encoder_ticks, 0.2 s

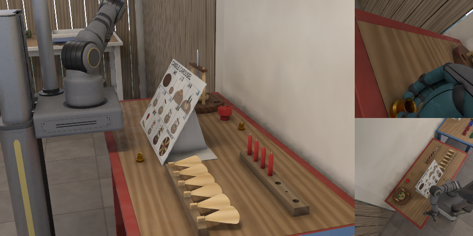R joints -50 53 36 121 -112 54 143, 165 385 24, 0 -1 -100, 87 50 0, 14, tips 13 26 104, 20 53 105, 5 52 105. Torso joints 596. Base. Camera 56 -1379 594, 22 92 -34, 97 -24 -2
1476,2649,2463,3421,772,2664,3675,14,13,26,104,20,53,105,5,52,105,596,0,0,2048

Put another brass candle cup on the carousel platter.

1477,2648,2463,3420,773,2663,3673,0,14,41,99,19,44,102,5,45,102,596,0,0,2048
